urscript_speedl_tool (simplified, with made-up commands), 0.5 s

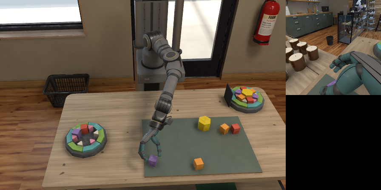R 30 898 645, 26 70 -66, -95 7 -30, 45, tips 13 11 104, 20 68 105, 5 68 105. Base. Camera 974, -1 66 76, 100 1 0

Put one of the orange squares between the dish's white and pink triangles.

speedl(in_tool([0.000, -0.001, -0.001, 0.00, 0.00, 0.00]), a=5)
rq_move(114)
set_thumb([0.000, 0.000, 0.000])
set_index([0.000, 0.000, 0.000])
set_middle([0.000, 0.000, 0.000])
set_base([0.000, 0.262, -0.005])
